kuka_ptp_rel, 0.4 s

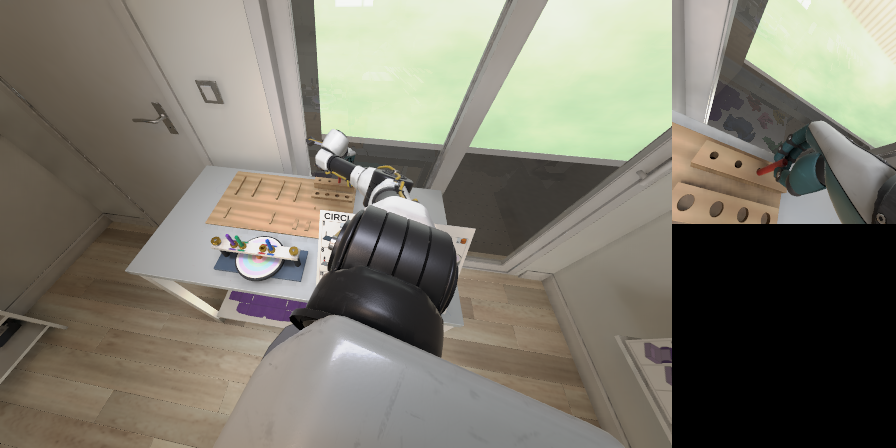R joints 4 57 55 24 -59 71, 298 -782 920, 0 0 -100, 6 -100 0, 1, tips 15 38 124, 24 58 126, 6 50 124, -10 40 59, -21 39 54. Torso joints 455. Base. Head -67 53. Camera 19 -76 1549, 23 -55 -80, -92 -39 0

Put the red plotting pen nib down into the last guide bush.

PTP_REL {A1 -3.68, A2 5.81, A3 7.85, A4 5.13, A5 -5.72, A6 3.49}
GRIP(0.0)
SET_ring({ring_x 0.1, ring_y 1.0, ring_z -1.4})
SET_little({little_x -0.4, little_y 1.1, little_z -2.1})
